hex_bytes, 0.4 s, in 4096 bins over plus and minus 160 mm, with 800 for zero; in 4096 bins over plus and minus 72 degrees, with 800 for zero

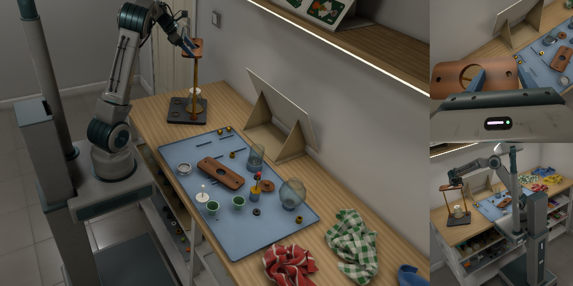R -61 645 1451, 67 74 2, 0 3 -100, 72. Base. Camera 1024, 4 63 78, 100 -7 0

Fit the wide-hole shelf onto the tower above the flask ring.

7E680491780E8018116D5800800800
